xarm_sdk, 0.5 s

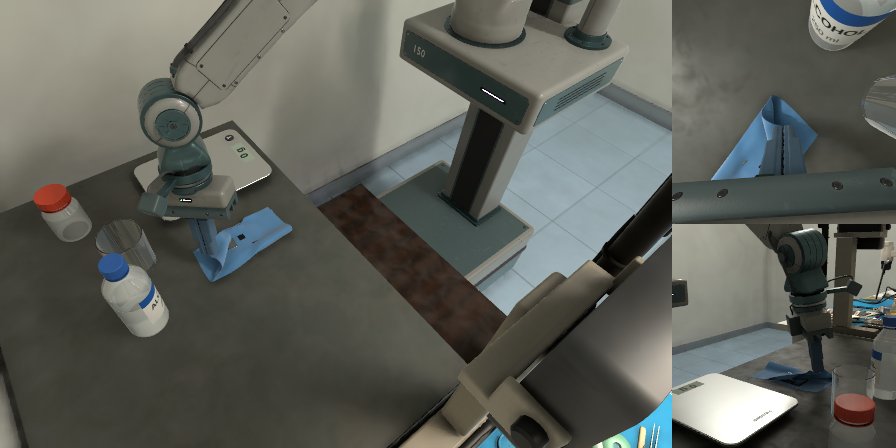R 747 69 43, 8 18 -98, 73 -69 -7, 1. Camera 839 505 588, -40 -50 -77, -80 60 2
arm.set_servo_cartesian([747.5, 69.1, 42.9, -176.1, -10.6, 45.9])
arm.set_gripper_position(4)

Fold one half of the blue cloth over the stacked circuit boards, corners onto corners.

arm.set_servo_cartesian([767.9, 49.7, 19.7, -176.1, -16.5, 48.9])
arm.set_gripper_position(8)
